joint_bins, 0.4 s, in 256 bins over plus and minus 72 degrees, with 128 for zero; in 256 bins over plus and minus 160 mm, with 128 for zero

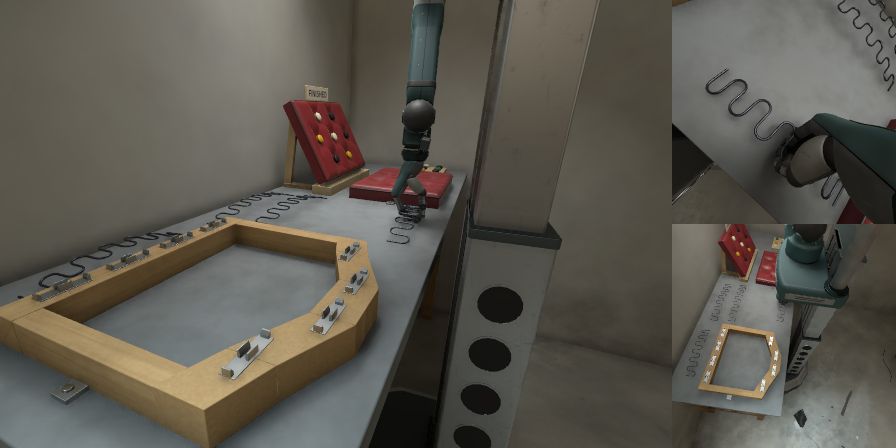R joints 83 93 111 -24 -83, 53 -208 825, -60 1 -80, 80 -1 -60, 1, tips 17 48 119, 21 67 125, 4 62 124. Torso joints 971. Base. Camera -11 629 1072, 31 -89 -32, -94 -34 2

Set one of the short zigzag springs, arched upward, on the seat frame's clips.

127 127 130 128 129 0 128 128 128 128 127 128 128 128 128 128 128 128 128
